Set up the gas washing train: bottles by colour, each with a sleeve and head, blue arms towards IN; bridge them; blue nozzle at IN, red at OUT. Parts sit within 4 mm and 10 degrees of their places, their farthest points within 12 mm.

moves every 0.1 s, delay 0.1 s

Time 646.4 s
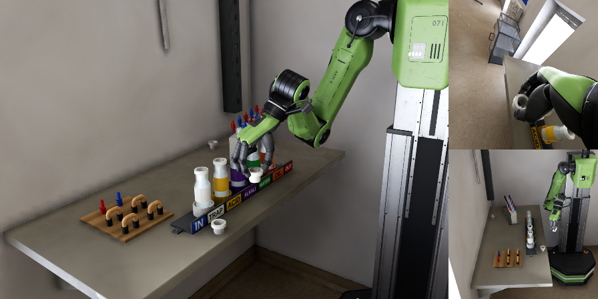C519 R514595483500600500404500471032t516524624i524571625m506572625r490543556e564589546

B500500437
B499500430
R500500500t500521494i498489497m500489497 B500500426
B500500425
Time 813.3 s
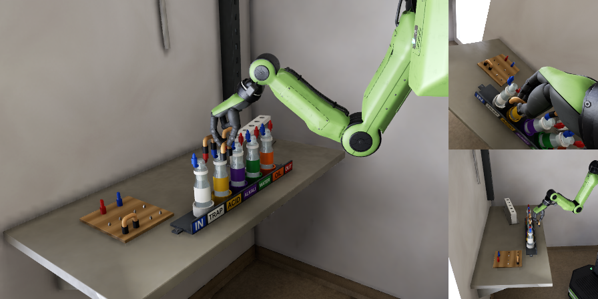C519 R501585509500600500411500546007t516538623i523560625m507560624r490542556e583576485

R501500500 B500500415
B500500417
B500500419
R500499500 B500500423
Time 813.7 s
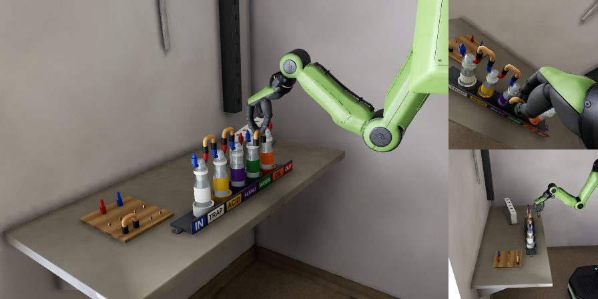C519 R530585537500600500427500568007t516538623i523560625m507560624r490542556e604576492

B500500427
B500500432
B500500437
Rt500510497m499493497r500501500 B500500444
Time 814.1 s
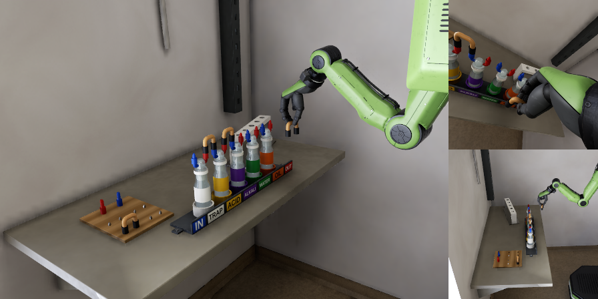C519 R553585551500600500441500581007t516538623i523560625m507560624r490542556e615576493

R499500500 B500500450
B500500457
Rt501512496i500494498 B500500465
B500500473
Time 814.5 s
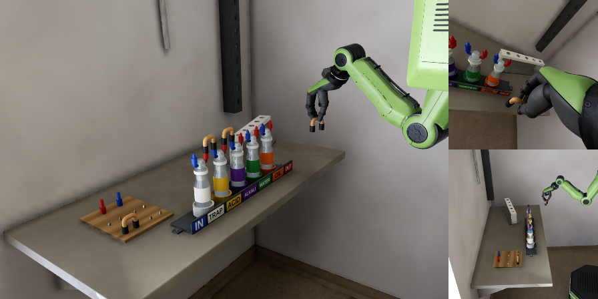C519 R575585560500600500455500589007t515537623i523560624m506559624r490543556e627576492

B500500481
R499500500 B500500489
hold
hold
